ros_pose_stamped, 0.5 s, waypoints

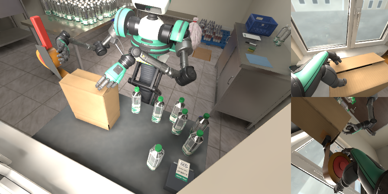R 572 -329 386, 100 4 3, -4 100 -3, 96, tips 0 -12 120, 23 107 122, 4 106 123, -13 102 120, -29 92 108. L 561 -35 330, 15 -57 -81, -99 -13 -9, 56, tips 14 -11 125, 24 -82 125, 7 -82 125, -10 -40 66, -21 -39 60. Base. Camera 974 341 792, -66 -23 -72, -40 91 8
right_pose: {position: {x: 0.5722, y: -0.3292, z: 0.3856}, orientation: {x: -0.025, y: 0.694, z: 0.002, w: 0.719}}
right_gripper: {position: 0.0960}
right_thumb: {thumb_x: -0.0001, thumb_y: -0.0124, thumb_z: 0.1204}
right_index: {index_x: 0.0227, index_y: 0.1072, index_z: 0.1217}
right_middle: {middle_x: 0.0043, middle_y: 0.1063, middle_z: 0.1227}
right_ring: {ring_x: -0.0130, ring_y: 0.1018, ring_z: 0.1205}
right_little: {little_x: -0.0288, little_y: 0.0919, little_z: 0.1078}
left_pose: {position: {x: 0.5606, y: -0.0351, z: 0.3304}, orientation: {x: 0.707, y: -0.636, z: 0.259, w: 0.168}}
left_gripper: {position: 0.0564}
left_thumb: {thumb_x: 0.0136, thumb_y: -0.0110, thumb_z: 0.1248}
left_index: {index_x: 0.0237, index_y: -0.0825, index_z: 0.1252}
left_middle: {middle_x: 0.0067, middle_y: -0.0824, middle_z: 0.1251}
left_ring: {ring_x: -0.0097, ring_y: -0.0399, ring_z: 0.0661}
left_little: {little_x: -0.0213, little_y: -0.0390, little_z: 0.0596}
base: {forward: 0.0000, left: 0.0000, turn_left: 0.000}

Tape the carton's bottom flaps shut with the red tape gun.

right_pose: {position: {x: 0.5727, y: -0.3180, z: 0.4306}, orientation: {x: -0.043, y: 0.694, z: -0.010, w: 0.718}}
right_gripper: {position: 0.0893}
right_thumb: {thumb_x: -0.0034, thumb_y: 0.0224, thumb_z: 0.1233}
right_index: {index_x: 0.0209, index_y: 0.0982, index_z: 0.1246}
right_middle: {middle_x: 0.0031, middle_y: 0.0943, middle_z: 0.1233}
right_ring: {ring_x: -0.0123, ring_y: 0.0873, ring_z: 0.1222}
right_little: {little_x: -0.0264, little_y: 0.0797, little_z: 0.1105}
left_pose: {position: {x: 0.5617, y: -0.0364, z: 0.3175}, orientation: {x: 0.708, y: -0.637, z: 0.251, w: 0.172}}
left_gripper: {position: 0.0626}
left_thumb: {thumb_x: 0.0077, thumb_y: -0.0061, thumb_z: 0.1238}
left_index: {index_x: 0.0237, index_y: -0.0827, index_z: 0.1252}
left_middle: {middle_x: 0.0058, middle_y: -0.0848, middle_z: 0.1261}
left_little: {little_x: -0.0211, little_y: -0.0390, little_z: 0.0597}
base: {forward: 0.0000, left: 0.0002, turn_left: 0.000}
